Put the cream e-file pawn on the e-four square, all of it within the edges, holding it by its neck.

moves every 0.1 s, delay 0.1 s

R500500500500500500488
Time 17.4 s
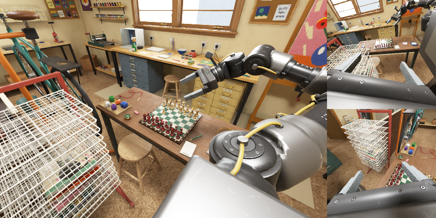C536 R521569377412548502496489599110e620542321 L422548257544533584575539446110e365559154

R498503506500503500500
R494509517499507499476
R489518530498512498500
R486527540497516498487
R486533544496518498500
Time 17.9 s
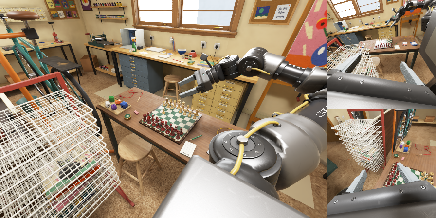C536 R519573386414550511507491599079e619543325 L422548257544533584575539446110e365559155

R487538544496520498488
R488540541497520497500
R489542539497520497488
R490543537497520497500
R490546536496521498488
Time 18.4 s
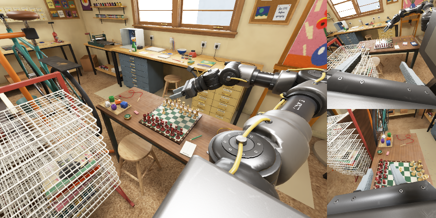C536 R512593406423554534538496592049e612547338 L422548257544533584575539446110e365559155

R491546534496521498500
R491547533497521497495
R491547532497520497500
R491548531497520497500
R492544527497518498500
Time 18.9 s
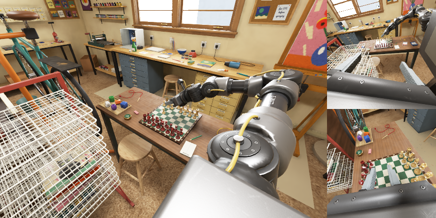C536 R508614422439560552565499576032e600552352 L422548257544533584575539446110e365559155

R494538522498516498500
R496527516498512498500
R498518510499508499500
R499509505500504499500
hold
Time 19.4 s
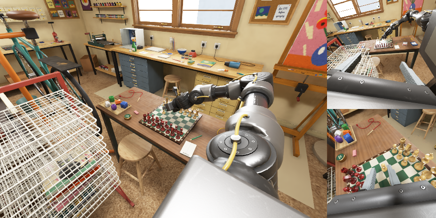C536 R505631432455564562581500559032e588558361 L422548257544533584575539446110e365559154

R500501500500501500500
R500500500
hold
hold
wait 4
R499508502
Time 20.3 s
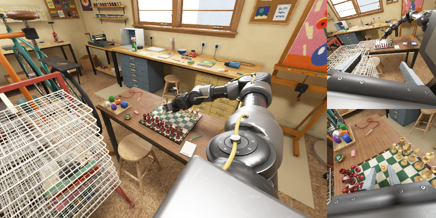C536 R505631432455564563582500558032e587559362 L422548257544533584575539446110e365559154

R498516504
R497523507
R496525508
R496521508
R496515506
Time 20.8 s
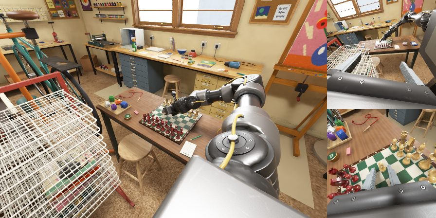C536 R504640435455564563582500558032e583562364 L422548257544533584575539446110e365559154

R497509504
R498505502
R499502502
hold
hold
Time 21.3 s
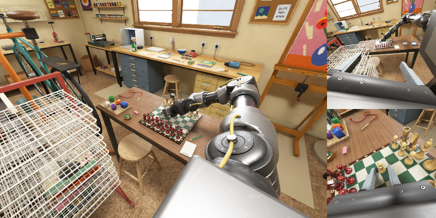C536 R503644437455564563582500558032e579565366 L422548257544533584575539446110e365559154

hold
R500500499500500500496
hold
R500500500500500500496
R500499500500500500496
R500499500500500500496
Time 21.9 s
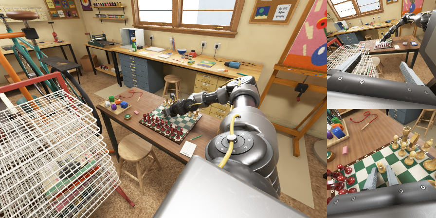C536 R503644437455564563582500558026e579565366 L422548257544533584575539446110e365559154

R500500500500500500496
R500500500500500500496
R500500500500500500496
R500500500500500500496
R500500500500500500496
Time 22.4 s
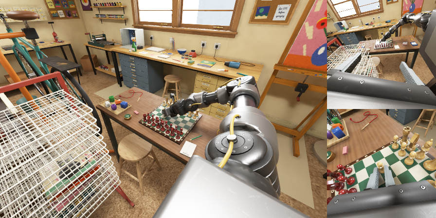C536 R502644437455564563582500558016e579565366 L422548257544533584575539446110e365559154

R500500500500500500496
R500500500500500500497
R500500499500500500497
hold
hold
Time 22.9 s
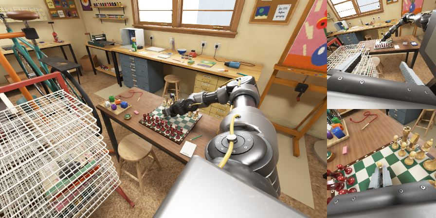C536 R502644437455564563582500558008e579565366 L422548257544533584575539446110e365559154

R500500500500500500497
hold
hold
R503494499
R507490496
R514488493
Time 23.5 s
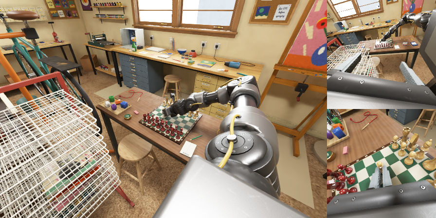C536 R503643436455564563582500558007e580564366 L422548257544533584575539446110e365559154

R519492490
R523497488
R522503488
R517507491
R511509495
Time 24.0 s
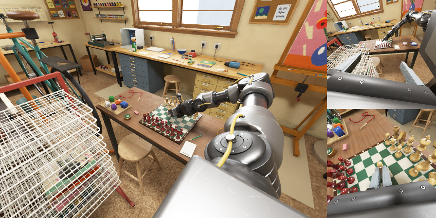C536 R512641432456564563582500558007e588560362 L422548257544533584575539446110e365559155

R505508497
R502506499
hold
hold
hold
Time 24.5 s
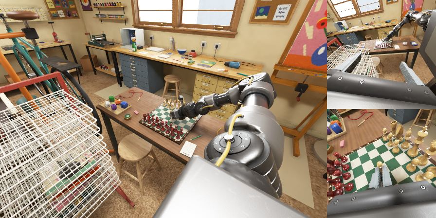C536 R515644430455564563582500558007e588560361 L422548257544533584575539446110e365559155

R500500500500500500525
hold
hold
hold
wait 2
R501496498
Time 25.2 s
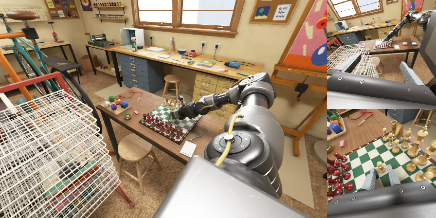C536 R515644430455564563582500558032e588560361 L422548257544533584575539446110e365559154

R504490494
R508481490
R511471485e523487483 Le500500501
R512461482e528486478
R513454481
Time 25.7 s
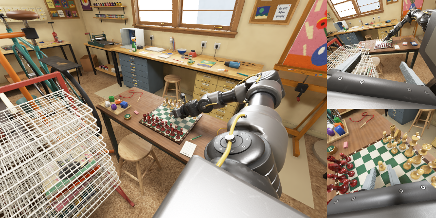C536 R518637427456564563582500558032e594556357 L422547257544533584575539446110e365559154

R513455483
R510464487
R505477492
R502490497
hold
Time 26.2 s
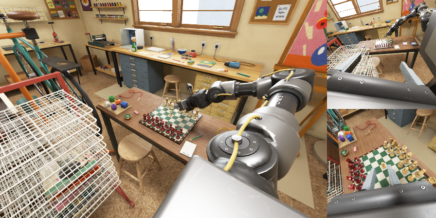C536 R523618419456563563582500557032e605549347 L422548257544533584575539446110e365559155

hold
hold
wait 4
R500499500
hold
hold
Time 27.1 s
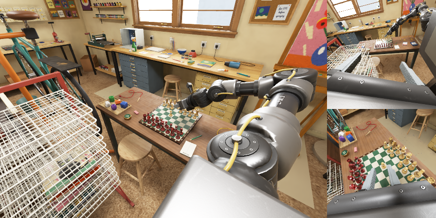C536 R523618419455564563582500558032e605549346 L422548257544533584575539446110e365559154

hold
hold
hold
hold
hold
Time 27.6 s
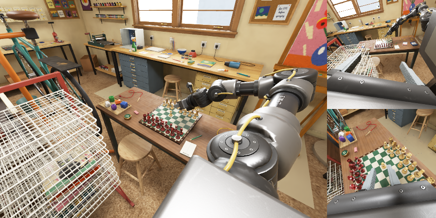C536 R523618419455564563582500558032e605549346 L422548257544533584575539446110e365559154

done
